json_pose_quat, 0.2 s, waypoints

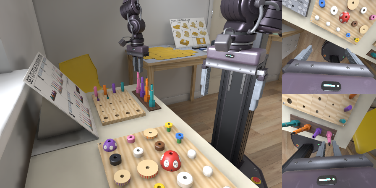R 246 -376 853, 0 0 -100, 4 -100 0, 22. L 419 143 928, 0 0 -100, 0 -100 0, 110. Camera 856 304 1133, -61 -67 -42, -73 69 -3
{"right": {"position": [0.246, -0.376, 0.853], "rotation": [0.001, -1.000, -0.020, -0.001], "gripper": 0.022}, "left": {"position": [0.419, 0.143, 0.928], "rotation": [0.001, -1.000, 0.000, 0.001], "gripper": 0.110}}

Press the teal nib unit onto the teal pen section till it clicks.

{"right": {"position": [0.246, -0.377, 0.855], "rotation": [0.001, -1.000, -0.020, 0.000]}, "left": {"position": [0.420, 0.143, 0.928], "rotation": [0.001, -1.000, -0.001, 0.001]}}
